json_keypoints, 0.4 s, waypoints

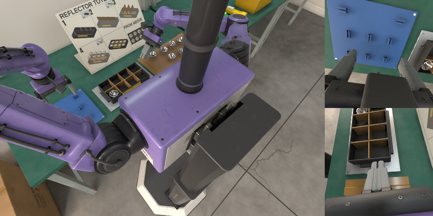R 470 -148 74, -10 70 -71, 99 14 0, 2. L 437 280 124, 0 0 -100, 5 -100 0, 94. Base. Camera -120 245 726, 38 -35 -86, -64 -76 3
{"right": {"points": [482.0, -231.8, 159.1, 459.2, -149.3, 74.2, 481.0, -146.2, 74.3]}, "left": {"points": [436.5, 279.8, 243.7, 439.8, 223.2, 123.7, 433.9, 336.7, 123.7]}, "base": [0.0, 0.0, 0.000]}

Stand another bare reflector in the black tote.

{"right": {"points": [511.8, -330.5, 154.1, 486.8, -248.7, 68.9, 512.5, -244.9, 68.9]}, "left": {"points": [436.5, 279.9, 243.6, 439.8, 223.2, 123.5, 433.9, 337.0, 123.6]}}
